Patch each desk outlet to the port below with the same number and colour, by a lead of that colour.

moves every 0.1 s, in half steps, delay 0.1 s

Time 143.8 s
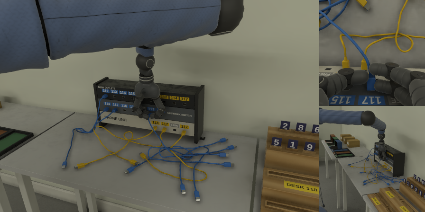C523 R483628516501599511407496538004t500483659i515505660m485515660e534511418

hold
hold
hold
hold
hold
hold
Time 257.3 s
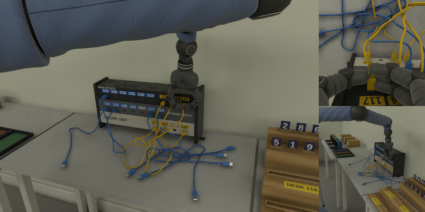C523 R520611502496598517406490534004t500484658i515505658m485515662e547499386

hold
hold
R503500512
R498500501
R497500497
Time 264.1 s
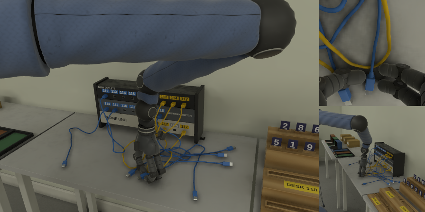C523 R482656449496600494558497419019t500479658i515520659m485520660e548517384

Rt500502501i500496501m500495500
Rt500503501i500496501m500495500
Rt500498501i500496501m500494500
Ri500496501m500500499
Rt500498500i500496501
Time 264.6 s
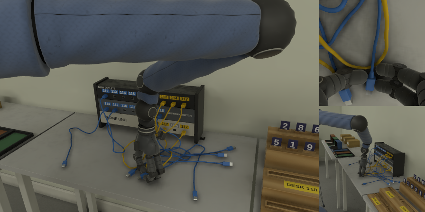C523 R482656449496600494558498419011t500481658i515515659m485514661e548517383

Ri500496501
Ri500496501
Ri500496501
Ri500496501
Ri500496501
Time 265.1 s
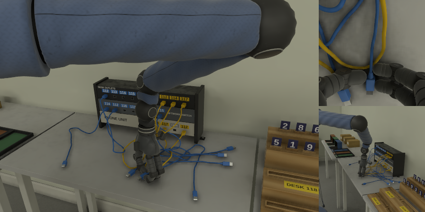C523 R483656449496600494558497419011t500480658i515510659m485516660e548517384

Ri500496501
Ri500496501
Ri500496501
Ri500496501
Rt500504499i500499500m500497499
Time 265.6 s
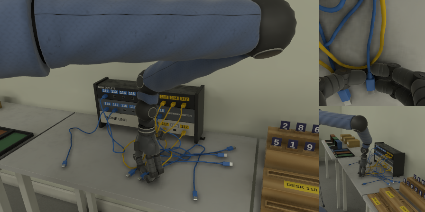C523 R483656449496600494558497419010t500479658i515506659m485516660e548517384

Rt500513495i500493496m500491496
Rt500520490i500487492m500485492
Rt500522487i500484490m500482490
Rt500520488
R497500497i500484491
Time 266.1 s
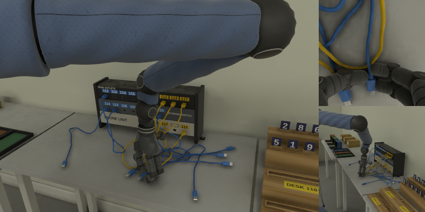C523 R482656449496600494558497419005t500483657i515506658m485515660e548517384

R497490497
R497480499
R496464502t500519489i500485491m500483491
R494452507t500516492i500487493m500485493
R493450514t500514493i500488494m500486494
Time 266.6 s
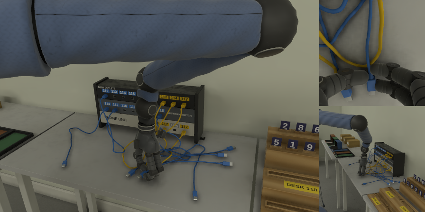C523 R482653449496600494558497419005t500483657i515505659m485515660e549516382

R491458519m500486493
R492474512t500515492
hold
hold
hold
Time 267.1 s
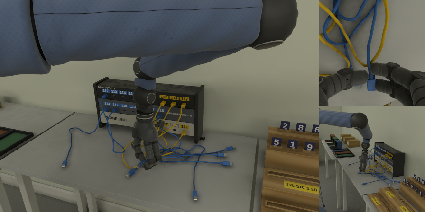C523 R481644452496600494558497419005t500483658i515506660m485515660e548513383

hold
R490476502498510501500
R480458509497522499500e498480510
R462454518497536499500t500516491i500486492m500485492e492478526
R446462522497546499500t500518489i500485491m500483491
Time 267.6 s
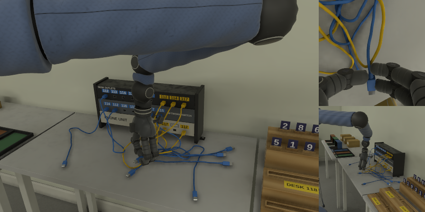C523 R479639453495600493549497413005t500483658i515506660m485515660e548510384

R432476529496556500500t500520488i500483490m500481490
R426492532496564502500t500521487i500483489m500480489
R426498536496566502500
R431498536496568502500i500483489e483512550
R435498536497570503500
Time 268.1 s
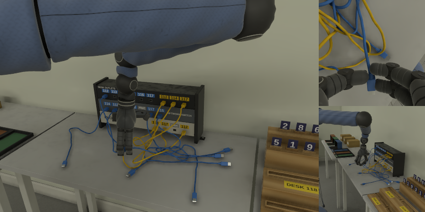C523 R461636462491599494497494400005t500483658i515505660m485515660e544511398

R440496541497570503500
R447494547497570503500
R454492549499568503500
R462482551500570504500e488506523
R468472550500570504500
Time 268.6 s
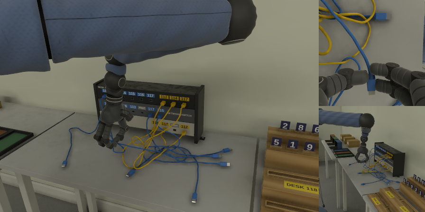C523 R449635473486599498443491418005t500483658i515505660m485515660e538515409

R472460550500570504500
R476456548502568504500
R481450550502568504500e496486511
R484450551502568504500e495484513
R487450559502568504500e490486518
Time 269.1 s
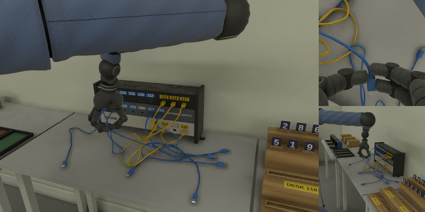C523 R442624488484598509404487474004t500483658i515505660m485515660e536513414

R490460564502568504500e487492524
R499486571503566503500e484502527
R510512575503560503500
R517528571503550501500
R520532563503536501500
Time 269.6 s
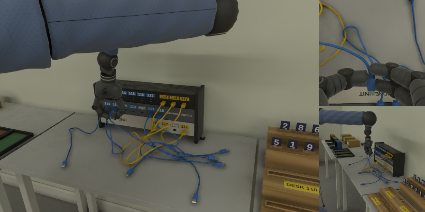C523 R442621507489598518406484530004t500483658i515505660m485515660e532511421

R521530561502520499500
R523526560502508499500
R518516549
R512508536e493504510
R506502517
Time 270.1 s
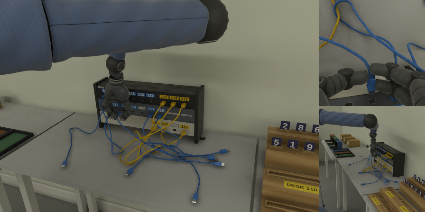C523 R448628522491598520411483542004t500483658i515505660m485515660e527517427

Rt500520488i500484490m500481490
Rt500517491i500487492m500484492
Rt500515492i500488493m500485493
R497496499m500485492
R500494504t500516491
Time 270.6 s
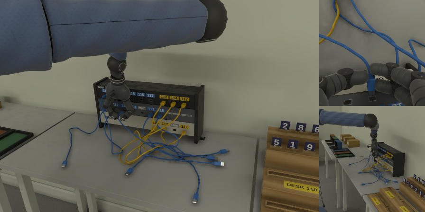C523 R449628523492597521411483542005t500483658i515505660m485515661e527517428

R500494509499500498500
R500494509
R499496507
R501498506
R500498504
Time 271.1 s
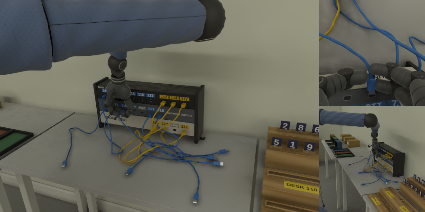C523 R450628525492598520411484542005t500483658i515505660m485515661e526516430

R500498504t500517490i500486491m500484491
R500498504t500519488i500485490m500482490
R500498504t500517490i500486491m500484491
R499498507t500519489i500485491m500482491
R500498509500498496500t500521487i500483489m500481489
